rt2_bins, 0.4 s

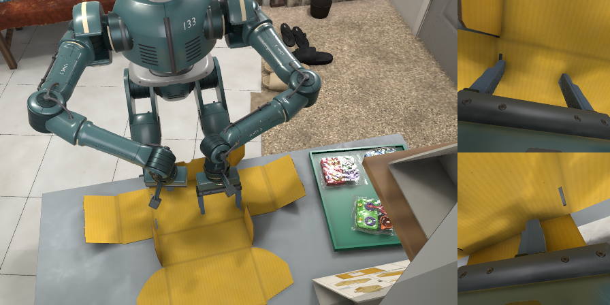R 427 -64 778, -30 3 -95, -20 -98 3, 0. L 513 68 767, 22 0 -98, 1 -100 0, 91. Base. Camera 1147 -25 1824, -61 11 -79, 19 98 -1

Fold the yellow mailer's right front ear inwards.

0 127 129 128 127 128 128 255 128 128 128 128 128 128 45 128 128 128
